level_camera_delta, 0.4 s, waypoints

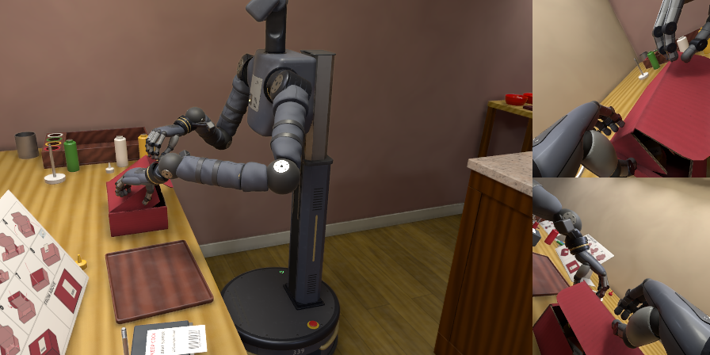R -350 504 1422, -34 81 -48, -47 -58 -66, 7, tips 16 38 123, 21 59 124, 4 59 125, -12 60 122, -28 62 109. L -389 577 1267, -28 92 27, 86 36 -35, 52, tips 15 -13 124, 21 -80 125, 4 -80 125, -12 -81 122, -28 -83 109. Base. Camera 1480, 1 37 93, 100 -2 0

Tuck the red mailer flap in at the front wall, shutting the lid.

R563535441487522512503t499497501i500500501m500500501r500500500l500500500 L499502499501500499498t500500500i500503500m500500500r500500500l500500500 B500500500
